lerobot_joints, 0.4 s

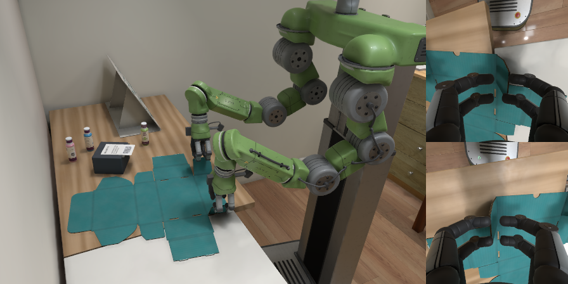R joints 0 -35 84 66 133 151 34, 427 -134 58, 0 24 -97, -1 97 24, 12, tips 18 -16 125, 18 12 126, -18 12 126, -18 -14 125. L joints -4 -27 70 78 120 165 27, 425 114 58, 1 -24 -97, 0 97 -24, 21, tips 18 25 128, 18 -12 126, -18 -12 126, -18 16 127. Torso joints 661. Base. Camera 672 935 773, -23 -84 -50, -97 25 2
{"right_j1.pos": -0.4, "right_j2.pos": -34.7, "right_j3.pos": 83.6, "right_j4.pos": 66.0, "right_j5.pos": 132.5, "right_j6.pos": 151.1, "right_j7.pos": 33.7, "right_grip.pos": 9, "right_thumb_x.pos": 18.4, "right_thumb_y.pos": -16.1, "right_thumb_z.pos": 125.4, "right_index_x.pos": 18.4, "right_index_y.pos": 11.9, "right_index_z.pos": 125.7, "right_middle_x.pos": -18.4, "right_middle_y.pos": 11.9, "right_middle_z.pos": 125.7, "right_ring_x.pos": -18.4, "right_ring_y.pos": -14.2, "right_ring_z.pos": 124.9, "left_j1.pos": -4.1, "left_j2.pos": -27.2, "left_j3.pos": 69.7, "left_j4.pos": 78.2, "left_j5.pos": 120.4, "left_j6.pos": 165.0, "left_j7.pos": 26.8, "left_grip.pos": 17, "left_thumb_x.pos": 18.4, "left_thumb_y.pos": 24.6, "left_thumb_z.pos": 128.4, "left_index_x.pos": 18.4, "left_index_y.pos": -12.2, "left_index_z.pos": 125.8, "left_middle_x.pos": -18.4, "left_middle_y.pos": -12.3, "left_middle_z.pos": 125.8, "left_ring_x.pos": -18.4, "left_ring_y.pos": 16.4, "left_ring_z.pos": 126.6, "t1.pos": 660.7, "forward.pos": 0.0, "left.pos": 0.0, "turn_left.pos": 0.0}

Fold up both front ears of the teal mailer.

{"right_j1.pos": -4.1, "right_j2.pos": -31.8, "right_j3.pos": 78.4, "right_j4.pos": 70.5, "right_j5.pos": 138.3, "right_j6.pos": 151.1, "right_j7.pos": 40.2, "right_grip.pos": 16, "right_thumb_x.pos": 18.5, "right_thumb_y.pos": -18.7, "right_thumb_z.pos": 128.8, "right_index_x.pos": 18.4, "right_index_y.pos": 17.0, "right_index_z.pos": 128.6, "right_middle_x.pos": -18.4, "right_middle_y.pos": 16.9, "right_middle_z.pos": 128.6, "right_ring_x.pos": -18.4, "right_ring_y.pos": -16.2, "right_ring_z.pos": 128.7, "left_j1.pos": -7.6, "left_j2.pos": -22.3, "left_j3.pos": 61.7, "left_j4.pos": 83.6, "left_j5.pos": 127.0, "left_j6.pos": 164.6, "left_j7.pos": 34.5, "left_grip.pos": 23, "left_thumb_x.pos": 18.4, "left_thumb_y.pos": 21.6, "left_thumb_z.pos": 131.2, "left_index_x.pos": 18.4, "left_index_y.pos": -22.8, "left_index_z.pos": 130.3, "left_middle_x.pos": -18.4, "left_middle_y.pos": -22.9, "left_middle_z.pos": 130.4, "left_ring_x.pos": -18.4, "left_ring_y.pos": 24.3, "left_ring_z.pos": 131.0, "t1.pos": 659.8, "forward.pos": -0.1, "left.pos": 0.0, "turn_left.pos": 0.0}
